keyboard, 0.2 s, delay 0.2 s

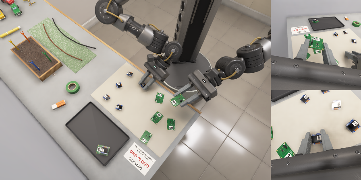R 7 717 387, -62 64 -45, -59 0 81, 26. L 142 605 261, -83 35 -43, -42 12 90, 34. Camera 1556, -4 89 45, 100 4 0

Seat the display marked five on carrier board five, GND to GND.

R> r12 k1 q6 l2 x26 L> a3 w7 e4 l3 x9
